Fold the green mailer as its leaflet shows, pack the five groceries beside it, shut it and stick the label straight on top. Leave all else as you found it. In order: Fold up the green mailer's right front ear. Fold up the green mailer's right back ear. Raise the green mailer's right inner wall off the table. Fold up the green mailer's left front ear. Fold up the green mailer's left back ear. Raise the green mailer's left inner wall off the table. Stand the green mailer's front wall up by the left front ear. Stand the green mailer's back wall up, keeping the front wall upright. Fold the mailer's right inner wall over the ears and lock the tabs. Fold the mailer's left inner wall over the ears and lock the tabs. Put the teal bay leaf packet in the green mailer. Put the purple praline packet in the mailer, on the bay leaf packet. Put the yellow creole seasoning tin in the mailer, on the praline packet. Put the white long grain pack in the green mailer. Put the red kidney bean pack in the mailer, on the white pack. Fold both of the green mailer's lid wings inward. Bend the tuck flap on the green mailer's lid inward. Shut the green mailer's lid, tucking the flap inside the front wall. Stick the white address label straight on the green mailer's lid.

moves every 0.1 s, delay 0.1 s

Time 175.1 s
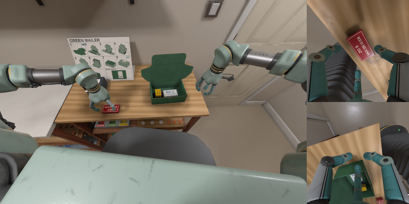C557 R576622351500600500430500428033t500476646i521512647m479512646e617547296 L429633331500600500497500600090t500553647i546473647m454474647e372551296 E506556

hold
hold
hold
hold
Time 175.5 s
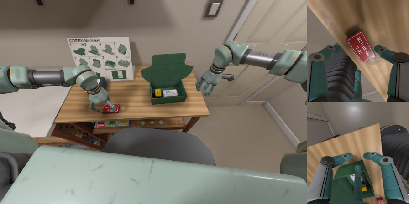C557 R576622351500600500430500428033t500476646i521512647m479512646e617547296 L428634330500600500497500600090t500553647i546473647m454474647e371551296 E506556

L501499500
L502499500
L502499500
hold
hold
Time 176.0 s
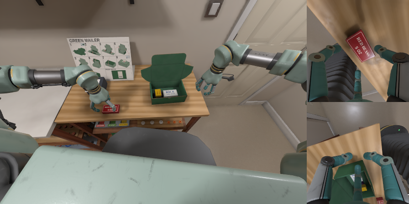C557 R576622351500600500430500428033t500476646i521512647m479512646e617547296 L429634331500600500497500600090t500553647i546473647m454474647e372551296 E506556

hold
L500510499500499500500
L500521499500498500500
L500530499
L500530500
